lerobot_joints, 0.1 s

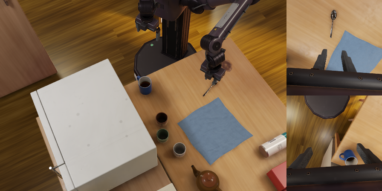R joints 151 4 -109 117 -45 48 -148, 302 59 982, 0 0 -100, 0 100 0, 110. L joints 4 129 -12 114 -69 34 108, 351 463 930, -6 0 -100, 8 100 0, 35. Torso joints 602. Camera 1174 689 2353, -36 -29 -89, -54 84 -6
{"right_j1.pos": 151.3, "right_j2.pos": 4.5, "right_j3.pos": -109.0, "right_j4.pos": 116.7, "right_j5.pos": -45.1, "right_j6.pos": 47.7, "right_j7.pos": -148.3, "right_grip.pos": 100, "left_j1.pos": 3.9, "left_j2.pos": 129.5, "left_j3.pos": -12.3, "left_j4.pos": 113.6, "left_j5.pos": -69.3, "left_j6.pos": 33.9, "left_j7.pos": 108.4, "left_grip.pos": 32, "t1.pos": 601.8}

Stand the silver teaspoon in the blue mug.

{"right_j1.pos": 151.2, "right_j2.pos": 4.4, "right_j3.pos": -109.0, "right_j4.pos": 116.7, "right_j5.pos": -45.1, "right_j6.pos": 47.7, "right_j7.pos": -148.3, "right_grip.pos": 100, "left_j1.pos": 0.5, "left_j2.pos": 125.2, "left_j3.pos": -14.3, "left_j4.pos": 116.7, "left_j5.pos": -65.8, "left_j6.pos": 26.4, "left_j7.pos": 110.5, "left_grip.pos": 32, "t1.pos": 601.9}
